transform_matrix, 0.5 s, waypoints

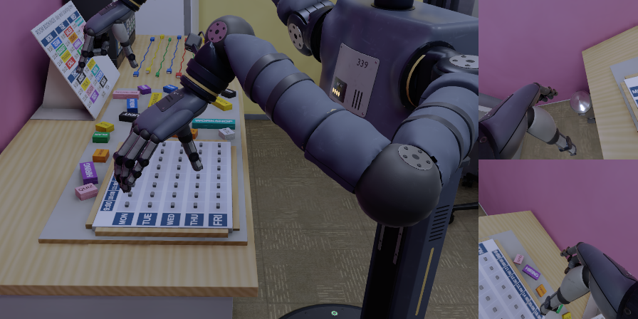R 526 -337 276, 0 0 -100, 100 0 0, 72, tips 15 -12 123, 15 106 124, 6 44 74, -10 40 66, -22 39 59. L 540 107 244, 0 0 -100, -100 0 0, 96, tips 15 12 123, 21 -106 124, 4 -106 125, -13 -107 122, -28 -104 102. Base. Camera 738 802 638, -38 -80 -46, -91 41 3
right matrix: 0.000 1.000 -0.002 0.526 1.000 0.000 0.000 -0.337 0.000 -0.002 -1.000 0.276; gripper: 0.072; thumb: 0.015 -0.012 0.123; index: 0.015 0.106 0.124; middle: 0.006 0.044 0.074; ring: -0.010 0.040 0.066; little: -0.022 0.039 0.059
left matrix: 0.001 -1.000 -0.003 0.540 -1.000 -0.001 -0.002 0.107 0.002 0.003 -1.000 0.244; gripper: 0.096; thumb: 0.015 0.012 0.123; index: 0.021 -0.106 0.124; middle: 0.004 -0.106 0.125; ring: -0.013 -0.107 0.122; little: -0.028 -0.104 0.102
base: 0.000 0.000 0.000

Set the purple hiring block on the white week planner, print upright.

right matrix: 0.000 1.000 0.000 0.524 1.000 0.000 0.001 -0.339 0.001 0.000 -1.000 0.277; index: 0.016 0.106 0.124
left matrix: 0.001 -1.000 -0.001 0.540 -1.000 -0.001 -0.001 0.105 0.001 0.001 -1.000 0.245
base: 0.007 0.000 0.077
